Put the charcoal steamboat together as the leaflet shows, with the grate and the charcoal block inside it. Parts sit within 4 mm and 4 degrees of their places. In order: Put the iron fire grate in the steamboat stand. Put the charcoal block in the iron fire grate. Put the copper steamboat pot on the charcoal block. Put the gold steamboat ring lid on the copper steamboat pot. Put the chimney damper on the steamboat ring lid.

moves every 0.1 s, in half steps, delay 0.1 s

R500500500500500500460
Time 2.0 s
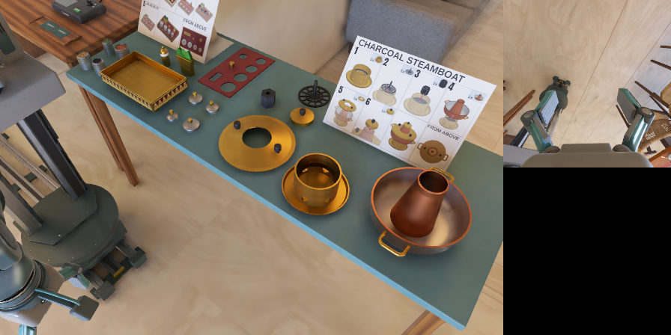C550 R428651299502600500476501403096e411600318

R506502512500498500460
R516504532498496499460
R533508562498492496500
R549514594495490494460
R563516619494488491460
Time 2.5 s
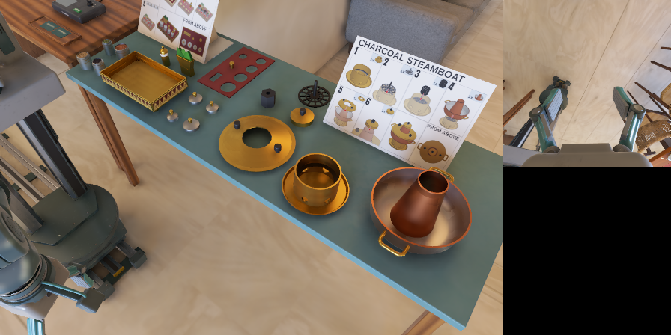C550 R430651304503600500478501402071e414601325

R570520634492486487472
R574520642492486484500
R577520645492486481500
R576520646493486480500
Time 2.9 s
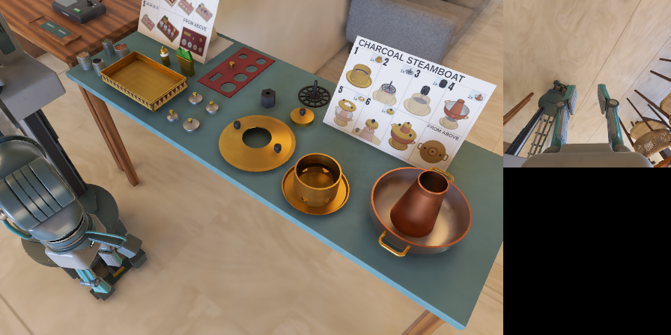C550 R441654324510599496485498401036e419604346

R576522646494486478500
R576522646494486475500
R576522646494486475500
R576522646495486476500
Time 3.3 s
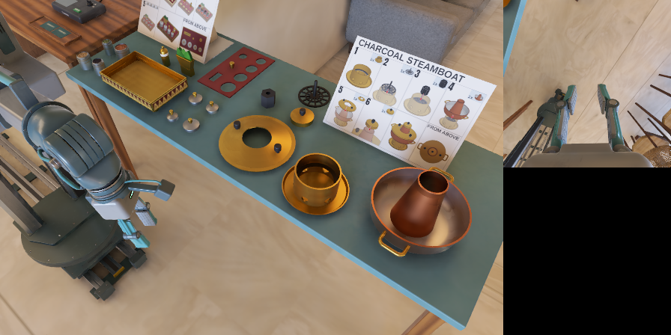C550 R453658347521597493492495400036e422609368

R576522646497486478500
R576522646498486479500
R574522648500484480500
R574522648500484483500
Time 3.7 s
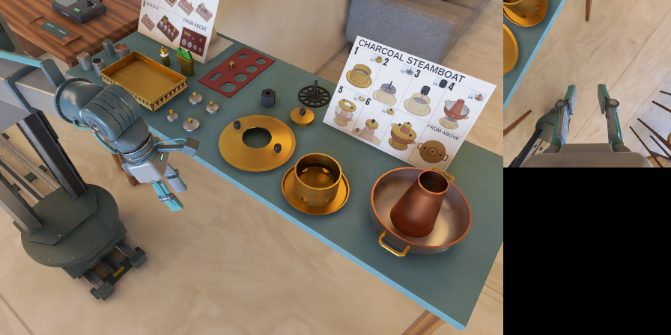C550 R464661369533594493498493400036e426613388

R574522648502484484500
R576522646502484487500
R576520646504482488500
R577520647503482490500
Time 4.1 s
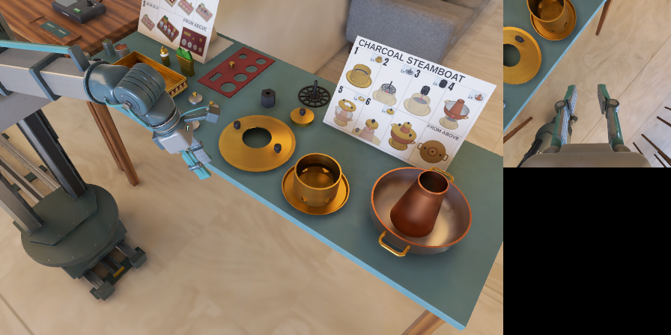C550 R476664391541591497506494400036e432618406

R576518649504482491500
R576518649503482492500
R576518646503482492500
R576518646503480492500
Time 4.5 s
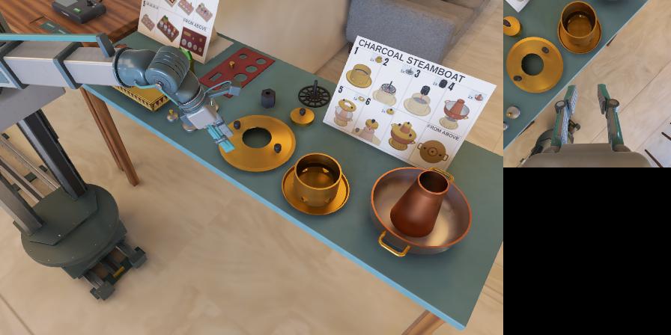C550 R488667414545589502515495401036e440621423

R576518646505480494500
R577518647504482495500
R577518647504482495500
R577518647504482495500
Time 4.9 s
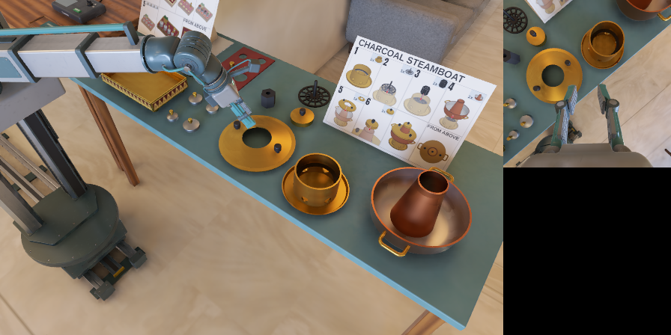C550 R499670436547588508525496403036e450624439

R576518646504482495500
R574518648505484496500
R576518646505484496500
R577518647505484496500
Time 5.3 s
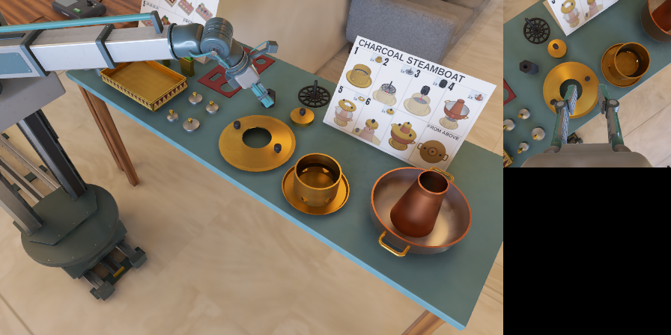C550 R511673459548587514533497406036e461627456

R577520647504484498500
R577518647502484497500
R576518646502484497500
R576518646504486498500
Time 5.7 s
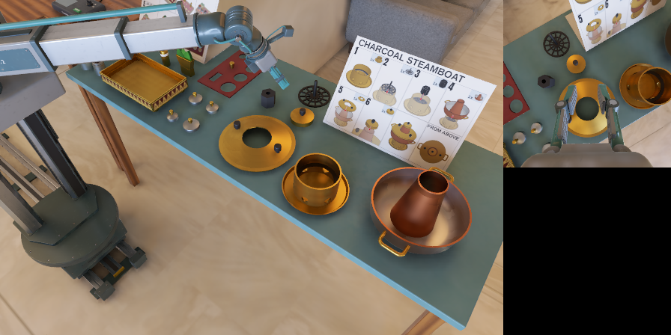C550 R523676481548586519541498409036e473630473

R576520646504486498500
R577522647504486498500
R576524646504486498500
R569524631504488498500
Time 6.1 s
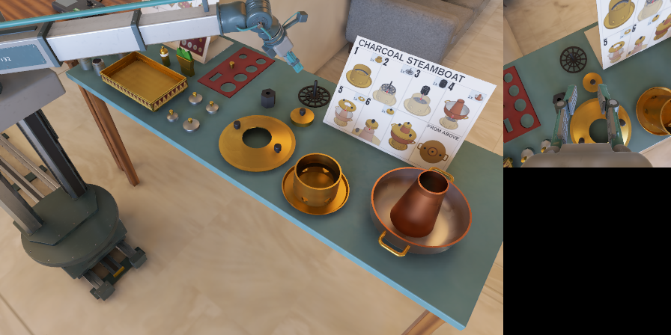C550 R535679503547585524548499412036e485633490

R559522611504490498500
R543518579
hold
R510506523
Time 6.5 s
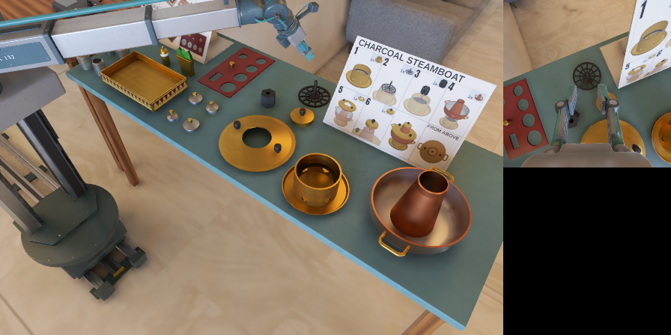C550 R544682520546584528552500415036e493636501

hold
R500500503
hold
hold
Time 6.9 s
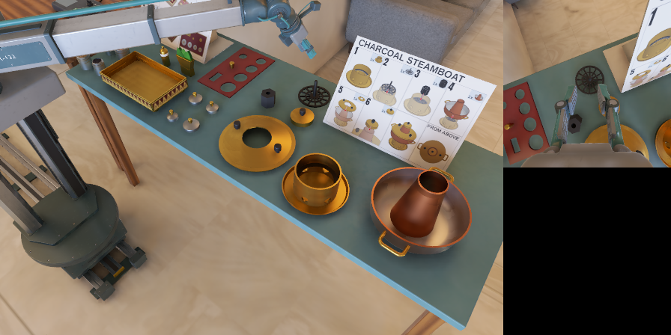C550 R544682522546584528552500415036e493636502

R503512500
R509534502
R519564504500500497500
R530590507501500496500
R534606511
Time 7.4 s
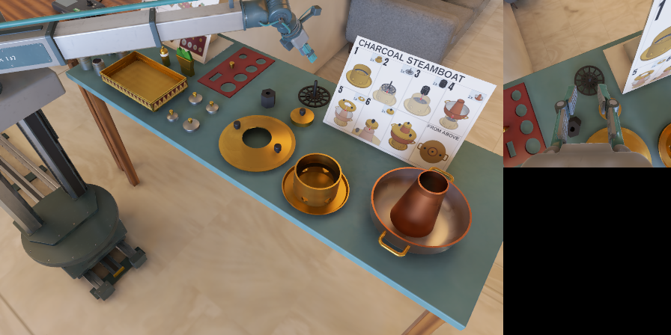C550 R547690522547584528552499415036e495643502

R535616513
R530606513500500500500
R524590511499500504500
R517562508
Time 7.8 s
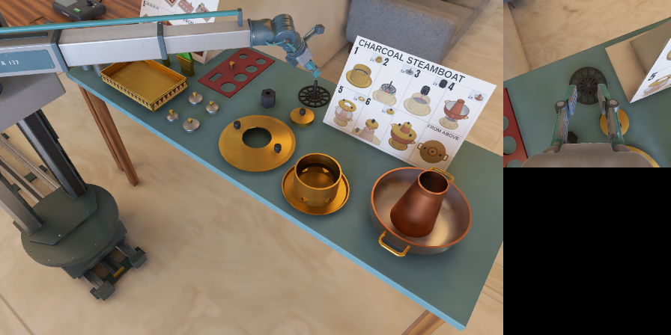C550 R552706524547583529553499415036e500658504

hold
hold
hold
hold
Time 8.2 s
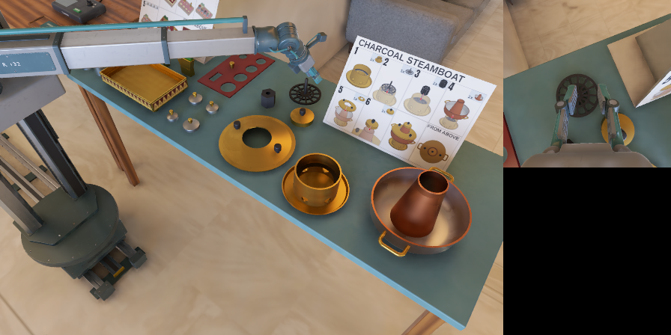C550 R553711525546584529553500415036e502661505

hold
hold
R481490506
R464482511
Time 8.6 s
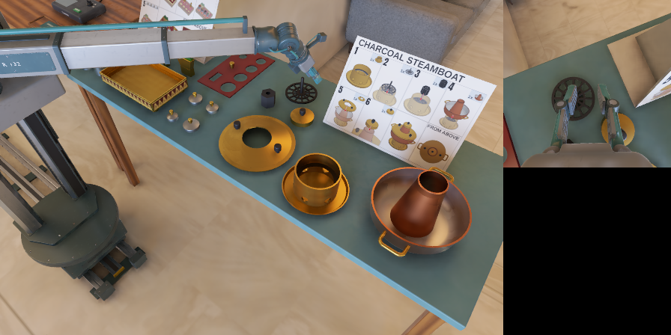C550 R553711525546584528553500415036e502661505

R455480514500498500500
R456488515
R460504517
R463516520499496502500
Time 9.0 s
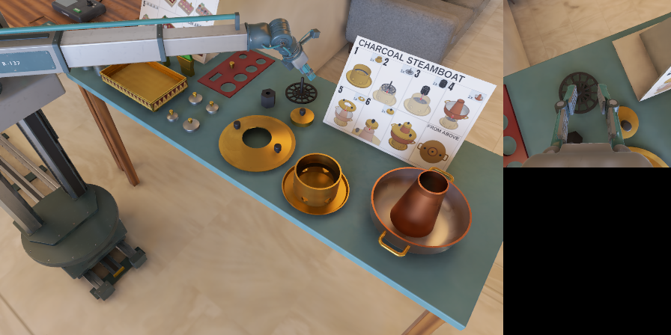C550 R546708527546584529553500415036e495659506

R471518518
hold
hold
hold
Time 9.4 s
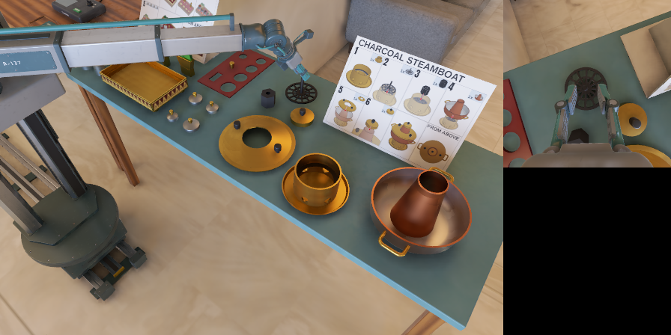C550 R542711529545584529554500416036e492661508

hold
R502520504
R506540509
R508556513
R512562514
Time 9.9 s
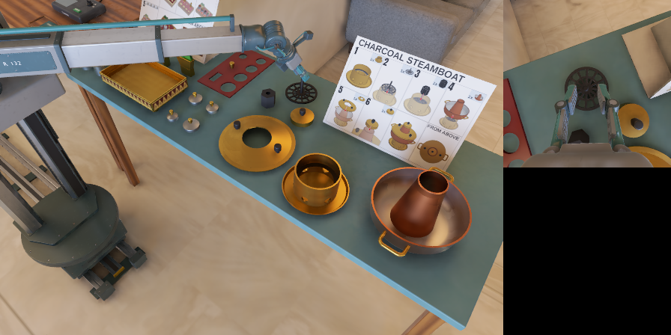C550 R543714530545584529554500416036e493665509

R513558512
R513552510
R510538507
hold
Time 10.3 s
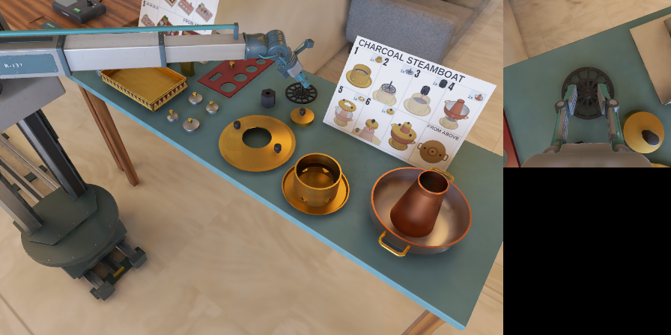C550 R544723532545584529554500416036e495673511

R502506501
R500502500500500500464
hold
R500500500
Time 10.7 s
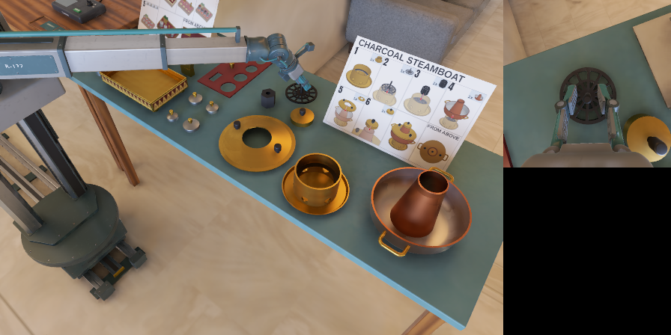C550 R545724532545584529554500416036e495673511

hold
hold
hold
hold
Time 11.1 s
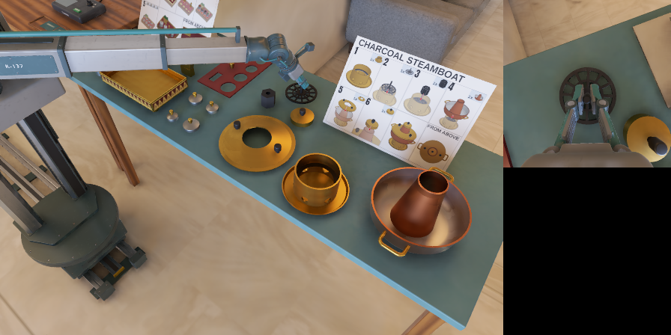C550 R545724532545584529554500416011e495673511

hold
hold
hold
R500482500
R500466497
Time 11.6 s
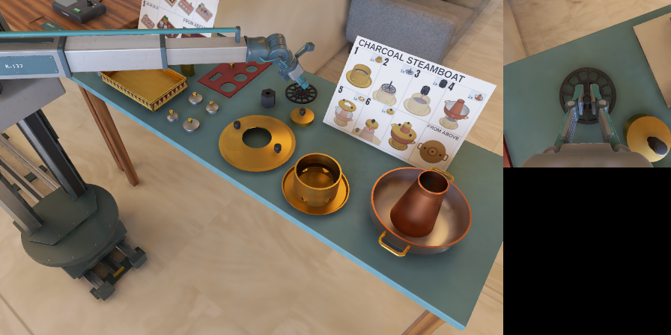C550 R545724532545584529554500416011e495673511

R499452492500502500500
R496448482
R492442464
R489438447500502500500
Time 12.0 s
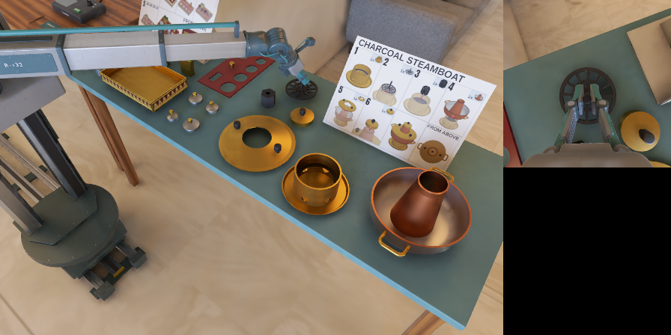C550 R545717530545585529554500416011e494667509

R490438440
R491444446500504500500
R493464462
R497480478500502500500
